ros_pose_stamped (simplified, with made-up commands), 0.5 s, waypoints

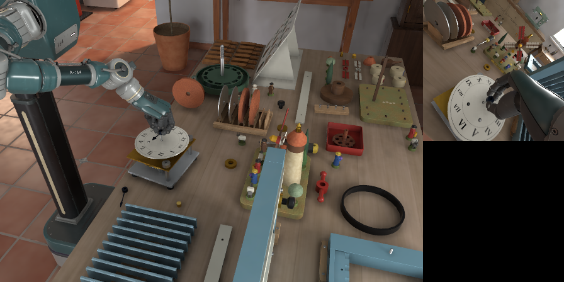R 495 -167 954, 0 0 -100, 98 19 0, 8, tips 15 34 124, 24 58 125, 6 57 125, -10 43 56, -22 42 51. Base. Camera 888 -1004 1622, -21 76 -62, 97 25 -2
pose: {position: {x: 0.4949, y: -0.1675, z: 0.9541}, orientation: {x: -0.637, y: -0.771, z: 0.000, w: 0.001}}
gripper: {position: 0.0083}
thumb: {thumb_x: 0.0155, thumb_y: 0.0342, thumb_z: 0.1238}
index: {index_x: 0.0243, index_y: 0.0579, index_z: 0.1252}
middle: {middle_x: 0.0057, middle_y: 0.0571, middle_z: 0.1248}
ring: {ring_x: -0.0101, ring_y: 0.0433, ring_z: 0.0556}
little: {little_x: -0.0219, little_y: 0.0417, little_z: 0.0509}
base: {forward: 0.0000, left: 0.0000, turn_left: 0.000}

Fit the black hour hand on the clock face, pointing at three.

pose: {position: {x: 0.4973, y: -0.1657, z: 0.9539}, orientation: {x: -0.641, y: -0.768, z: 0.000, w: -0.002}}
gripper: {position: 0.0000}
thumb: {thumb_x: 0.0162, thumb_y: 0.0437, thumb_z: 0.1212}
index: {index_x: 0.0229, index_y: 0.0527, index_z: 0.1232}
middle: {middle_x: 0.0064, middle_y: 0.0529, middle_z: 0.1233}
ring: {ring_x: -0.0104, ring_y: 0.0427, ring_z: 0.0557}
little: {little_x: -0.0212, little_y: 0.0408, little_z: 0.0518}
base: {forward: -0.0001, left: -0.0001, turn_left: 0.000}
